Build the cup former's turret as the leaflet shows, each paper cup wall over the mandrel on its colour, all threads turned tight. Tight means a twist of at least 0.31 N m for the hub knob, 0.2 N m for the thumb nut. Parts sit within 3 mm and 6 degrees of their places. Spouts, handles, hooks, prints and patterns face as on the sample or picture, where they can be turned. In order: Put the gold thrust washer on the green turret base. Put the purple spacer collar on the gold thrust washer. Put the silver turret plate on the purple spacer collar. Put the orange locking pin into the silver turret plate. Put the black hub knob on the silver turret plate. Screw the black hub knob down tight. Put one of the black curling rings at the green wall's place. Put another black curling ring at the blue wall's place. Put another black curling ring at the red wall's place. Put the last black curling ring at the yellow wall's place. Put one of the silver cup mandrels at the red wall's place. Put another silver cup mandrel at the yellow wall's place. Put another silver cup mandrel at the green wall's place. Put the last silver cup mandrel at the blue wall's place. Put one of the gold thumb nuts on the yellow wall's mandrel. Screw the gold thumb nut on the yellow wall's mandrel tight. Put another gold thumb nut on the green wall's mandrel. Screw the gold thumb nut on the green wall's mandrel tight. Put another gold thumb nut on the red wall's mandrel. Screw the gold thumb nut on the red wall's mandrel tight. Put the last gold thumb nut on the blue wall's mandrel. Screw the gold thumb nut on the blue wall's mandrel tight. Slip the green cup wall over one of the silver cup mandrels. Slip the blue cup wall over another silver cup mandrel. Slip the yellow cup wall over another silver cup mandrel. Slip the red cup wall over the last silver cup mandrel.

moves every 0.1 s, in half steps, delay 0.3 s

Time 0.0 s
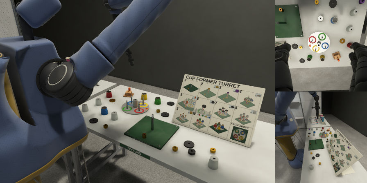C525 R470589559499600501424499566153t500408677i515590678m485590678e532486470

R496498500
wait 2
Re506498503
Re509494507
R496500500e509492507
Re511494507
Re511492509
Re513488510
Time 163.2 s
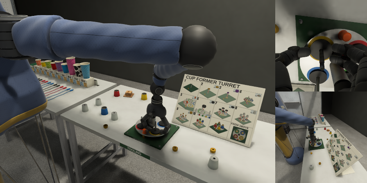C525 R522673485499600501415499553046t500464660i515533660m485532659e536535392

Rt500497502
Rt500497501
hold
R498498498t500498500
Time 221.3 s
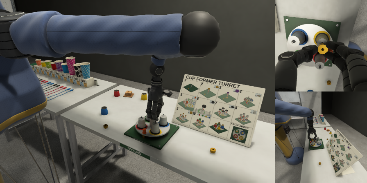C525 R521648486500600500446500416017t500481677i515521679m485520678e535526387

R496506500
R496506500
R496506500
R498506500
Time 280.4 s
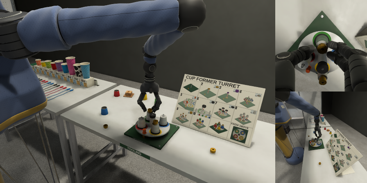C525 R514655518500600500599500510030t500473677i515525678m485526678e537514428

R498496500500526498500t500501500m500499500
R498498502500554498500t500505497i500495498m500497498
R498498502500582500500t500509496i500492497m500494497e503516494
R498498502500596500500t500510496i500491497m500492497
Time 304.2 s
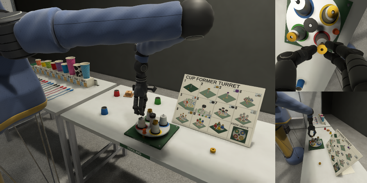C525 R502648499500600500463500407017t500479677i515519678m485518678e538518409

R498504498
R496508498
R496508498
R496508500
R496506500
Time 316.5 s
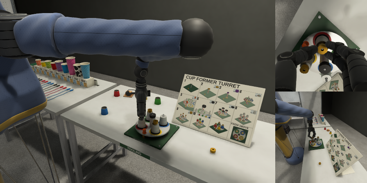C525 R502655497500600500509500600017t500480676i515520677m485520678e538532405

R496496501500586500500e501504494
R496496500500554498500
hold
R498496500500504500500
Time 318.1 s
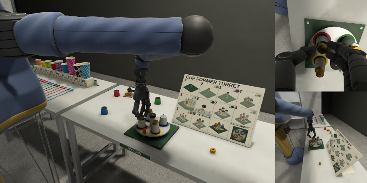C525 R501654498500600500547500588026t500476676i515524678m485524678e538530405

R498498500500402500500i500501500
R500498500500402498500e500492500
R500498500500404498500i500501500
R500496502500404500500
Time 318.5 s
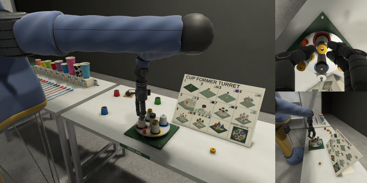C525 R502654498500600500477500597030t500473676i515525678m485525678e538528405

R500496502500402500500e500492500
R500496502500402500500
R498496504500402498500
R496498501500404498500
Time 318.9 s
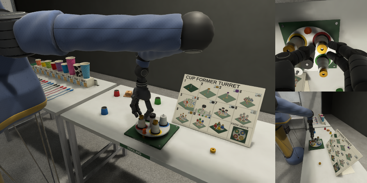C525 R502654498500600500419500559030t500473676i515526678m485526678e538527406

R498496502500404500500e498494502
R498496502500404500500
R496496501500402500500
R496494503500404500500e501490506
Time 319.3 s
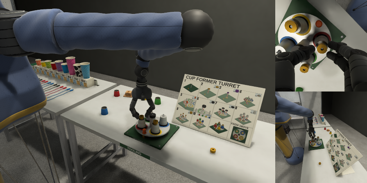C525 R503654498500600501400500491030t500473676i515526678m485526678e538526407

R494498501500402498500
R494498501500402498500
R494502499500402500500e498498502
R496496501500402500500
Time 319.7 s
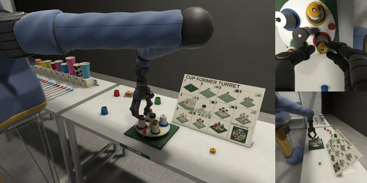C525 R503653499500600500430500428030t500473676i515526678m485526678e538524408

R494496499500404500500
R494494499500404500500e500492502
R494498497500404498500
R494498499500402498500
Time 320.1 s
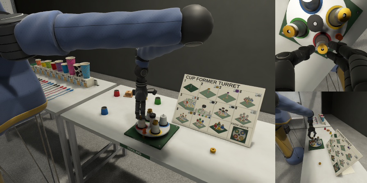C525 R502654499500600501496501400030t500473676i515526678m485526678e538523409

R494500497500402500500e500494498
R496498498500402500500
R496498498500404500500
R495500495498404500500e500496498
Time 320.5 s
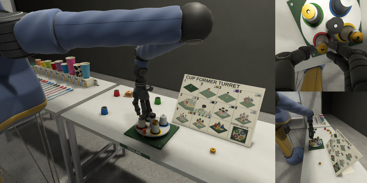C525 R501654499500600501562500421030t500473676i515526678m485526678e538521410

R496498498500404500500
R496498498500404500500e498494500
R496496498500436500500
R496496498500474500500
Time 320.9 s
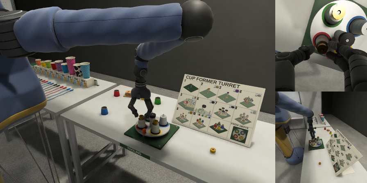C525 R501654499500600500598500481030t500473676i515526678m485526678e538519411

R498496500
hold
hold
hold
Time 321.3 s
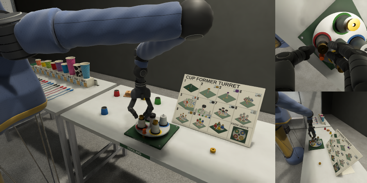C525 R501654498500600500598500520030t500473676i515526678m485526678e538518411

R498496500500502498500t500504500i500496500m500495500
hold
R496496500500504500500i500496500m500495500
R496498500500506500500t500504500i500496500m500495500
R498498500500514500500i500496500m500499500
R496498501500526500500t500504501i500501500
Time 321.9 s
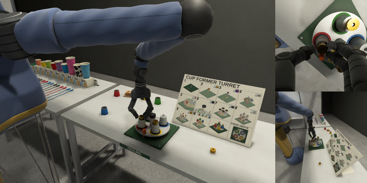C525 R501654498501600501598499518025t500476676i515523678m485523678e538518411

R496498501500554500500t500501500i500499500m500497499
R496498501500582500500t500505498i500496499m500493498e500508498
R498498502500594500500t500509496i500491497m500489497
R498498504500598500500t500510496i500491497
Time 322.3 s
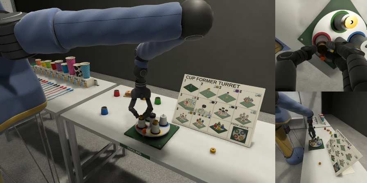C525 R501654498500600500600500507020t500479677i515521678m485521678e538519411

R498496502500598500500t500510496i500491497m500489496e501506492
R498496502500598500500
R498498504500598500500
R500498504500598500500m500490497e501512490
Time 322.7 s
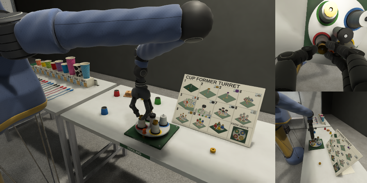C525 R501655499500600500584500446018t500480676i515520678m485520678e538520411

R500496502502598498500
R500496502500598498500e501506492
R500496500500598500500
R500496500500596500500
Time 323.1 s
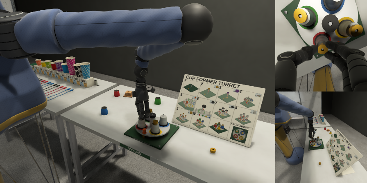C525 R502655499500600500527500404017t500481676i515520678m485520678e538522410

R500496500502598500500e498510488
R500496500502600500500
R500496500500598500500
R500496500500596500500e501506494
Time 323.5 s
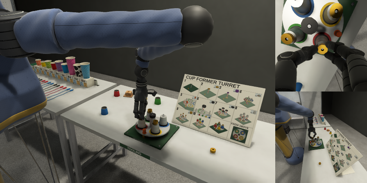C525 R502655499500600500457500410017t500480676i515520678m485520678e538524409

R500496500500598500500
R498498500500598498500
R498498498500600498500
R498498498500598500500
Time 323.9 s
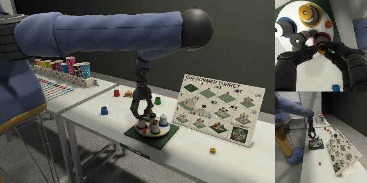C525 R503655499500600500408500460017t500481676i515520678m485520678e538525408

R498496498502600500500
R498496498500600500500
R496496500500598500500
R496498500500598500500
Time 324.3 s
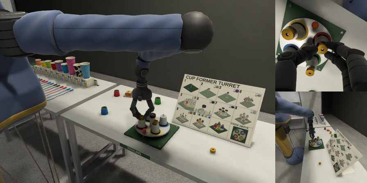C525 R503655498500600500405500531017t500480676i515520678m485519678e538528406

R496498498500598498500
R496496498500598498500e502486502
R496496500500598500500
R496496500500596500500e500498498
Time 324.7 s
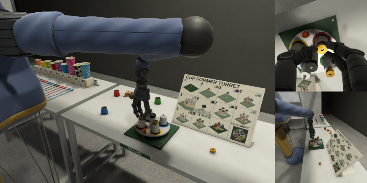C525 R502655498500600500450500586017t500480676i515520678m485519678e538531404

R496498500500596500500
R496498501500598500500e500506496
R496498501500598500500
R496498501500588500500
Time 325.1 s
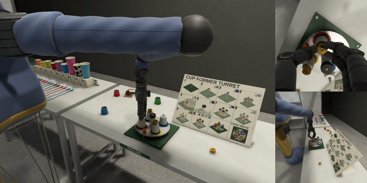C525 R502655498500600500519500598017t500480676i515520678m485519678e538530405

R496498500500552500500e501500492
hold
R496496500500502500500
hold
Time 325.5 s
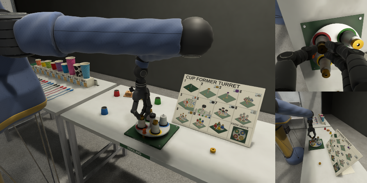C525 R501655498500600500577500564017t500480676i515519677m485519678e538531405

hold
R498496500500498498500t500507498i500495499m500493498
R498496500500494498500t500502499i500498499m500498499
R496496500500488500500t500499500i500501500m500501500
R496494498500476500500t500498500i500502500m500503500
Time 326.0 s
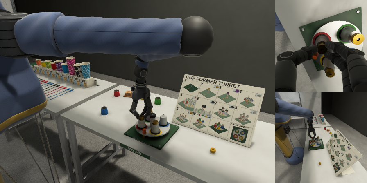C525 R501655498500600500582500557017t500480676i515519677m485519678e538530406

R498494498500448500500t500497500i500503500m500503500
R498494498500420500500t500496500i500504500m500505500
R498496498500406500500t500496500i500504500m500505500e501494492
R500496498500404500500
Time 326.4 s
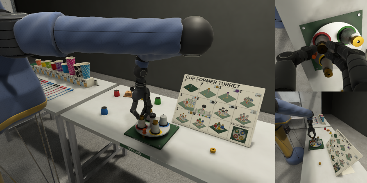C525 R501655498500600500576500565021t500478676i515521678m485521678e538530405

R502496500500402500500
R500498500500404500500t500499500e500496498
R500498500500404498500
R500496502500404498500e500494500
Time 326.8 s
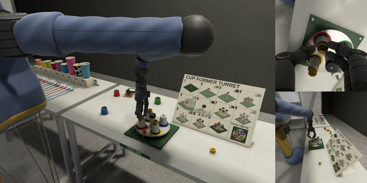C525 R502654497500600501522499598030t500473676i515526678m485526678e538529405

R498496500500402500500
R500496502500402500500e500490500
R500496502500404500500
R498498502500404498500
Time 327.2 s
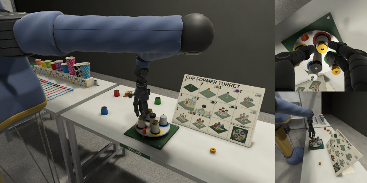C525 R502654498500600501453500588031t500473676i515526678m485526678e538528405

R498498502500402498500
R498496502500404500500e500492502
R498496502498402500500
R498498504500402498500
